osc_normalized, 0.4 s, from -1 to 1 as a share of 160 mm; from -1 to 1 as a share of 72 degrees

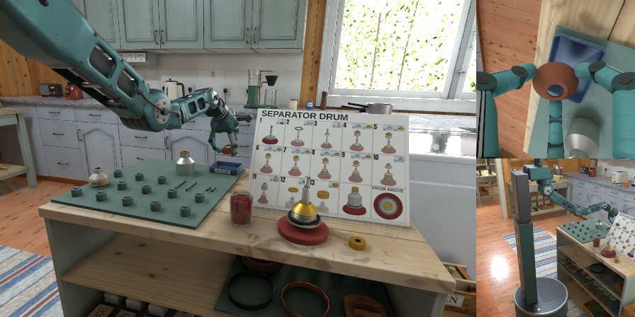R 769 -22 101, 38 0 -93, -91 18 -37, 52, tips 0 -35 152, 30 17 152, -30 17 152. Base. Camera -102 -421 340, 89 37 -28, 39 -92 3

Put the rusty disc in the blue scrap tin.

[0.012, 0.001, -0.056, 0.000, 0.000, 0.000, 0.49, 0.000, 0.000, 0.000, 0.000, 0.000, 0.000, 0.000, 0.000, 0.000, 0.000, 0.000, 0.000]
